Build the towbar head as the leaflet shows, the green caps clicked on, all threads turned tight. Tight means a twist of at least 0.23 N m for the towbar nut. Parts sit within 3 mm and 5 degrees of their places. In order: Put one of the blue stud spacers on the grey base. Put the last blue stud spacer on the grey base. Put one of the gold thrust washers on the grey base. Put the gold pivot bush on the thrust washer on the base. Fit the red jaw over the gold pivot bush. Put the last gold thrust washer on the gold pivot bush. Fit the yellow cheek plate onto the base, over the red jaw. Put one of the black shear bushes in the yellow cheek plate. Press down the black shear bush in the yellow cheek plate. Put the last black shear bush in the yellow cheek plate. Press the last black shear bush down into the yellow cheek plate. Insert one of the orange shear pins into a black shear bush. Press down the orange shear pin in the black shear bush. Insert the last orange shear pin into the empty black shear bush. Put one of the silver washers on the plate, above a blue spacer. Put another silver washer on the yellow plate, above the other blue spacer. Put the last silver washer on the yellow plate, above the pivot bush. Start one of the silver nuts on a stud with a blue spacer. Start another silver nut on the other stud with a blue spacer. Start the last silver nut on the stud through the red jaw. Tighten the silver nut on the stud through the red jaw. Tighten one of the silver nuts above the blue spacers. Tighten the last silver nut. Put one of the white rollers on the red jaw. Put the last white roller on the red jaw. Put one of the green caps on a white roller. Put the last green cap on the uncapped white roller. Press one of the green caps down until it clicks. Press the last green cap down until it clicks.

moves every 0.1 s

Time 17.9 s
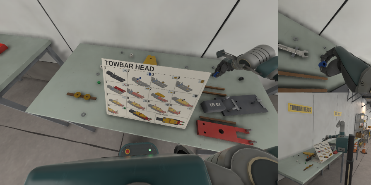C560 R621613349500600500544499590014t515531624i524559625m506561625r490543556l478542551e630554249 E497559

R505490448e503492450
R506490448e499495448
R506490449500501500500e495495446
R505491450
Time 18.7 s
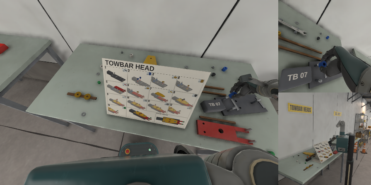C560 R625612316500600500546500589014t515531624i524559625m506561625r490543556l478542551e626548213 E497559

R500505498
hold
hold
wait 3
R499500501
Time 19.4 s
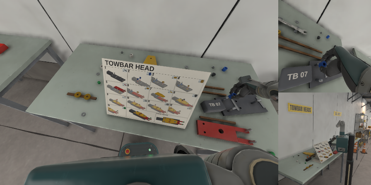C560 R625612316500600500546500589014t515531624i524559625m506561625r490543556l478542551e626548212 E497559

hold
hold
hold
R499500503501500499500
R499502506502500498500
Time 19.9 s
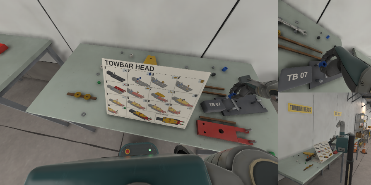C560 R625612316500600501546499589014t515531624i524559625m506561625r490543556l478542551e626548213 E497559

R499502505
R499501502
hold
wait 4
R499500500
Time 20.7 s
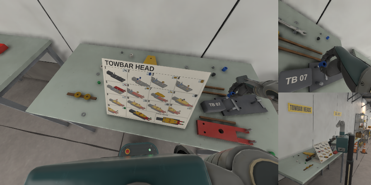C560 R625613318501600502546498589014t515531624i524559625m506561625r490543556l478542551e626548214 E497559

R499501500
R499503500t503520493i497490496
R499504500
R499504500
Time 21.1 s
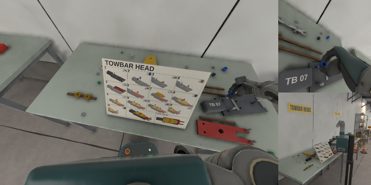C560 R625615318501600502546498589014t516531624i523559625m506561625r490543556l478542551e626548214 E497559

R499504499t501517495i499491497m500492497
R499507499t501514496i499492497m500493498
R499511499
R499513500m500493497e501505504
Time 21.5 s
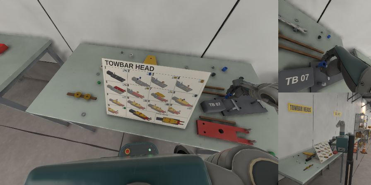C560 R625618318501600502546498589015t516530624i524559625m506561626r490543556l478542551e627548215 E497559

R499513500t500514496
R499513499
R499513499
R498514500
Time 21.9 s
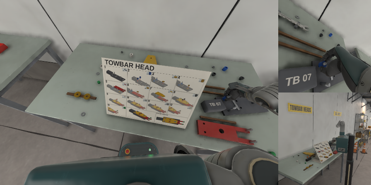C560 R625623318501600502546498589015t515530624i523559625m506561625r490543556l478542551e627548216 E497559

R499513500
R499509499
R499505499
hold
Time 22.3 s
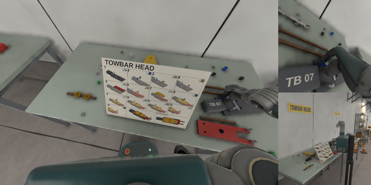C560 R625627318501600502546498589015t515530624i523559625m506561625r490543556l478542551e628549218 E497559

R499501500
Rt501516495
Rt501517495m500492497
Rt501519494i498491497m500491496
Rt501521493i498490496m500490496
Rt501516495i499492497m500493497
Rt500505499i500497499m500497499
Rt500499500i500501500m500501500
Rt500499500i500502500m500501500
Rt500498500i499502500m500502500
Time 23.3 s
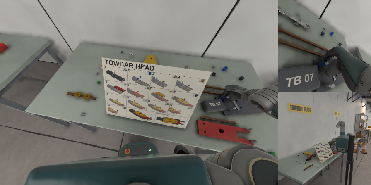C560 R626627318501600502546498589018t515528624i524560625m506562625r490543556l478542551e628549218 E497559

Rt500498500i500503500m500502500
Rt500495500i500507500m500507500r500499501l500499501
Rt500490500i500513500m500512500r500497503l501498505
Rt500488500i500515500m500514500r500498506l500499503
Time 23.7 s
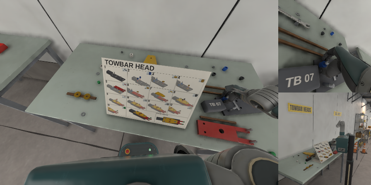C560 R625627318501600502546498589030t515523625i524568625m506569625r490541557l478541552e628549218 E497559

Rr500499504l501498505
Rr500500503l500500503
Rr500500502l500500502
Rr500500502l500500502
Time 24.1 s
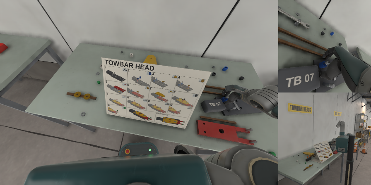C560 R625627318501600502546498589049t515515624i524579625m506579625r490540563l478540557e628549218 E497559

Rr500500502
R499497500r500500502
R499484500r500500502l501500501
R500471502500501500500r500500502
R506466514500503500500
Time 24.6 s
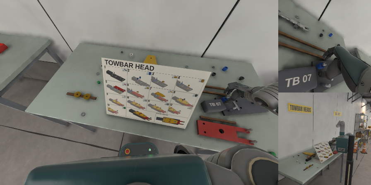C560 R626621318501600502546498589049t515514624i524579625m506579625r490540565l479540559e627548217 E497559

R514470529500504500500l500499501
R520482542499505500500
R522493547499505500500
R523500548500505500500
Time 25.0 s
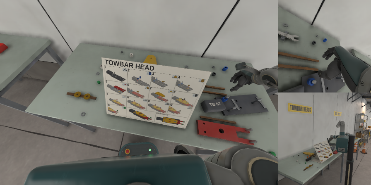C560 R633613334501600501552499586049t515514624i524579625m506579625r490540566l478539560e630550230 E497559

R523502546500505500500
R523504546500505500500
R523505546500505500500
R523506546500505499500e494507550
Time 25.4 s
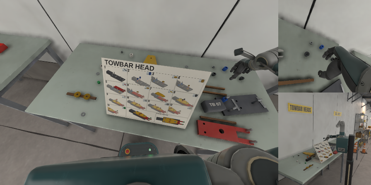C560 R643614353500600500558500582049t515514624i524579625m506579625r490540566l478539560e630554250 E497559

R523505546501504499500e491505552
R523506545501504499500e486505553
R522508542500505499500
R516514530500504499500
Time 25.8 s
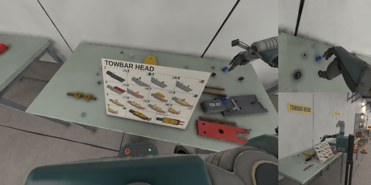C560 R653618373499600499563501578049t515514624i524579625m506579625r490540566l478539560e624557271 E497559

R509517517501503499500
R505512506
hold
hold
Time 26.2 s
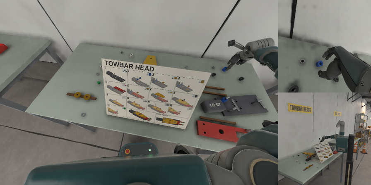C560 R656623378500600500565500576049t515514624i524579625m506579625r490540566l478539560e621559278 E497559

hold
hold
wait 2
R498499498
R498499497
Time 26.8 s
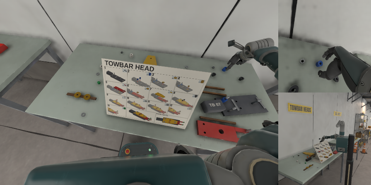C560 R656623378500600500565500576049t515514624i524579625m506579625r490540566l478539560e621559278 E497559

hold
hold
hold
R498505502t500503500i500498500m500497500
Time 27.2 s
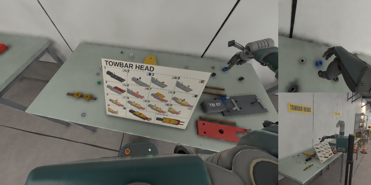C560 R656623377500600500565500576049t515514624i524579625m506579625r490540566l478539560e621559278 E497559

R499511505t500505500i500495500m500495500
R499514504t500505500
R499512500t500505500i500496500m501495500
R499508498t500504500i500496500m501495500
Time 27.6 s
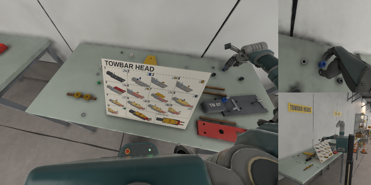C560 R656629379500600500565500576038t515520625i524573625m506573625r490540566l478539560e619561280 E497559

R499504498500500500500t500504500i500496500m500495500
Rt500504500i500496500m500495500
Rt500505500i500496500m500495500
Rt500505500i500496500m500495500
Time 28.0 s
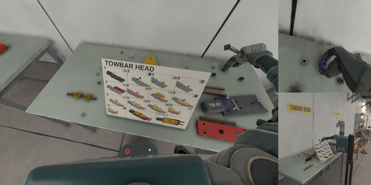C560 R656630379500600500565500576027t515525625i524568625m507566625r490540566l478539560e619562281 E497559

Rt500505500i500496500m500495500
Rt500505500i500496500m500495500
Rt500505500i500496500m500495500
Rt500502500i500496501m500495500
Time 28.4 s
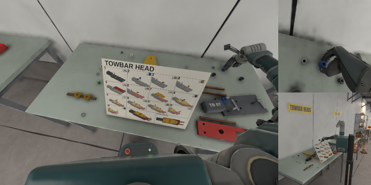C560 R656630379500600500565500576018t515529625i524564625m506562626r490540566l478539560e619562281 E497559

Rt500500499i500496500m500500499
Ri500495500
R498498498t500504499i500498499m500498499
R498494498t501513497i499496498m500493498r500500499l501500499
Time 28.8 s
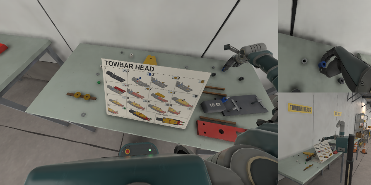C560 R656630379500600500565500576018t515528624i524561626m507561625r490540566l478539560e619562281 E497559

R498481497t502519495i499493497m499491497r500500497l501500497
R497469493
R491468477500499500500m499492497r500500497
R485475461500498500500i498492498m500491497r500500497l501501497
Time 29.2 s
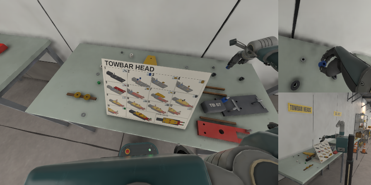C560 R654619373500600500564500577014t516531624i525561625m506560625r490540563l479539557e623558274 E497559

R481483450500498500500t500517495i498491497m500490496
R480489448t501519494i498490497m500489495r500500497
R479492448500498501500t501521493i498489497m500489495r500501497l500500498
R479492448t501522493l500500498
